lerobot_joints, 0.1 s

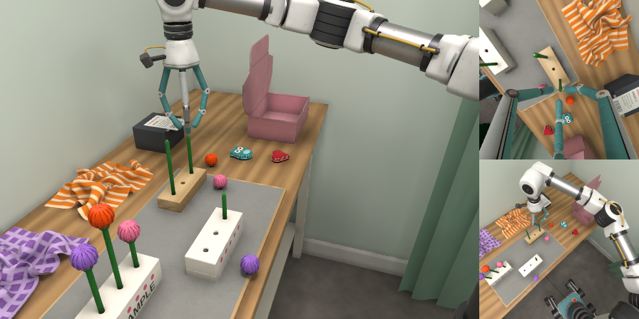R joints 104 20 -83 56 -90 102 -93, 685 -75 995, 0 0 -100, 63 -77 0, 26, tips 0 -19 199, 17 10 199, -17 9 199. Torso joints 270. Camera 205 543 1362, 41 -75 -51, -88 -48 -1
{"j1.pos": 104.1, "j2.pos": 20.2, "j3.pos": -82.8, "j4.pos": 55.9, "j5.pos": -89.6, "j6.pos": 102.3, "j7.pos": -93.0, "grip.pos": 15, "thumb_x.pos": 0.0, "thumb_y.pos": -19.4, "thumb_z.pos": 199.2, "index_x.pos": 16.8, "index_y.pos": 9.6, "index_z.pos": 199.5, "middle_x.pos": -16.6, "middle_y.pos": 9.3, "middle_z.pos": 199.3, "t1.pos": 269.5}

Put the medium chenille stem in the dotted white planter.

{"j1.pos": 103.7, "j2.pos": 20.3, "j3.pos": -83.0, "j4.pos": 55.5, "j5.pos": -90.1, "j6.pos": 101.6, "j7.pos": -93.6, "grip.pos": 15, "thumb_x.pos": 0.0, "thumb_y.pos": -19.4, "thumb_z.pos": 199.1, "index_x.pos": 16.5, "index_y.pos": 9.3, "index_z.pos": 199.4, "middle_x.pos": -16.4, "middle_y.pos": 8.9, "middle_z.pos": 199.2, "t1.pos": 269.5}
